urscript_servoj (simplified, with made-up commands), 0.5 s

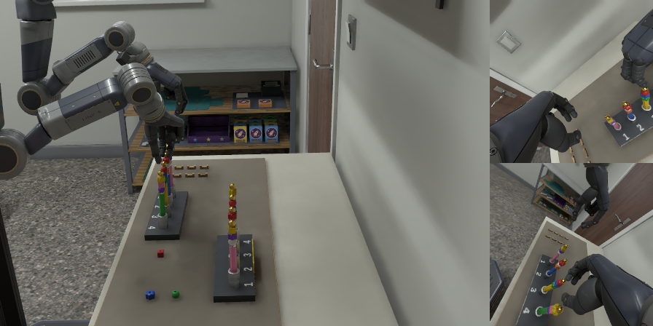R joints 18 14 -32 97 38 -87 -52, 419 -46 965, 0 0 -100, 29 96 0, 23, tips 15 28 124, 23 66 125, 6 66 125, -10 40 66, -21 39 59. L joints 53 -3 -61 121 -6 -82 4, 414 150 1010, 0 0 -100, -100 4 0, 24, tips 15 -27 124, 24 -66 125, 6 -66 125, -10 -40 66, -21 -39 59. Torso joints 730. Base. Camera 631 -1271 1462, -1 92 -39, 100 0 -3
right: servoj([0.3161, 0.2525, -0.5661, 1.6955, 0.6698, -1.5187, -0.9148])
right: rq_move(195)
right: set_thumb([0.015, 0.028, 0.124])
right: set_index([0.023, 0.066, 0.125])
right: set_middle([0.006, 0.066, 0.125])
right: set_ring([-0.010, 0.040, 0.066])
right: set_little([-0.021, 0.039, 0.059])
left: servoj([0.9173, -0.0590, -1.0699, 2.1171, -0.1097, -1.4389, 0.0767])
left: rq_move(192)
left: set_thumb([0.015, -0.027, 0.124])
left: set_index([0.024, -0.066, 0.125])
left: set_middle([0.006, -0.066, 0.125])
left: set_ring([-0.010, -0.040, 0.066])
left: set_little([-0.021, -0.039, 0.059])
set_torso([0.730])
set_base([0.000, 0.000, 0.0000])

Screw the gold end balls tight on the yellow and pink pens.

right: servoj([0.2628, 0.3970, -0.5990, 1.5381, 0.8362, -1.6163, -1.1439])
right: rq_move(192)
right: set_thumb([0.015, 0.027, 0.125])
right: set_index([0.023, 0.066, 0.126])
right: set_ring([-0.011, 0.040, 0.066])
right: set_little([-0.021, 0.038, 0.060])
left: servoj([0.8677, -0.1206, -1.2687, 1.9714, -0.3865, -1.3376, 0.4162])
left: set_thumb([0.015, -0.027, 0.125])
left: set_index([0.024, -0.066, 0.126])
left: set_little([-0.021, -0.039, 0.060])
set_base([0.000, 0.000, -0.0002])
